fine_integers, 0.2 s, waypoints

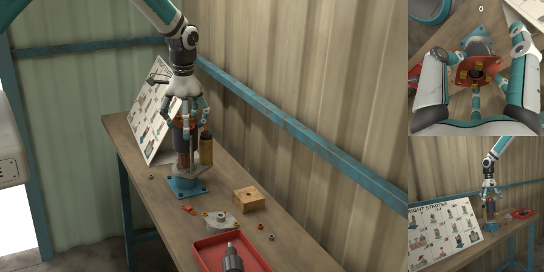R 622 205 226, 0 0 -100, 100 -8 0, 69, tips 0 -41 146, 90 -29 145, 25 35 146, -25 36 146, -89 -29 145. Camera 132 -825 757, 42 78 -45, 88 -47 0
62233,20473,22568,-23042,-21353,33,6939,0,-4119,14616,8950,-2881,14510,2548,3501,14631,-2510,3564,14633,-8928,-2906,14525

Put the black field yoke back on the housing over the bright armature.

62157,20469,22551,-23047,-21353,31,5439,0,-1446,13468,8943,-2871,14518,1087,1446,13752,-1053,1453,13723,-8911,-2909,14534
